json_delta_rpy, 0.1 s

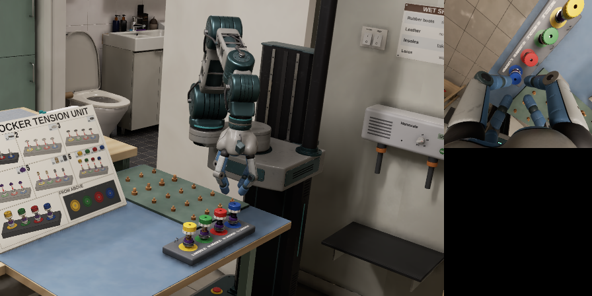R 475 226 131, 1 0 -100, -14 -99 0, 40, tips 0 -30 157, 30 0 157, 0 29 158, -30 0 158. Base. Camera 1753 1059 722, -78 -54 -31, -59 80 9

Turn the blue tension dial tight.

{"arm": {"position": {"x": -1.2, "y": -16.1, "z": 8.4}}}
